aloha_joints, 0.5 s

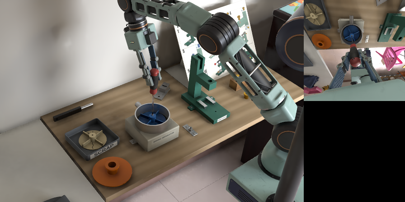R joints -31 42 -29 62 16 101 172, 513 143 1047, -35 -9 -93, 25 -97 0, 32. Torso joints 310. Base. Camera -466 935 1949, 61 -49 -63, -61 -79 3
[-0.546, 0.729, -0.499, 1.078, 0.271, 1.771, 2.995, 0.23, 0.310, 0.000, 0.000, 0.000]

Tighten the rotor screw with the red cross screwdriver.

[-0.610, 0.681, -0.434, 1.121, 0.080, 1.707, 2.600, 0.00, 0.310, 0.000, 0.000, 0.000]
